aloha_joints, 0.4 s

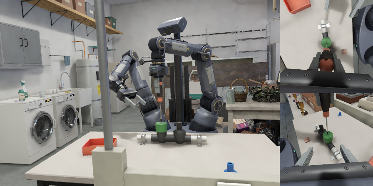R joints -6 -11 -27 123 40 62 73, 353 -195 188, 37 76 -53, 90 -44 0, 77. L joints -50 38 -8 58 -10 97 117, 422 -72 265, 0 0 -100, -96 28 0, 32. Torso joints 413. Base. Camera 1521 81 373, -97 -22 -10, -22 97 -5
[-0.873, 0.671, -0.134, 1.014, -0.172, 1.698, 2.043, 0.29, -0.101, -0.190, -0.465, 2.147, 0.690, 1.079, 1.275, 0.70, 0.413, 0.000, 0.000, 0.000]

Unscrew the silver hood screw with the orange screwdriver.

[-0.848, 0.671, -0.078, 0.997, -0.202, 1.719, 1.792, 0.22, -0.101, -0.190, -0.465, 2.147, 0.690, 1.079, 1.275, 0.70, 0.413, 0.000, 0.000, -0.001]
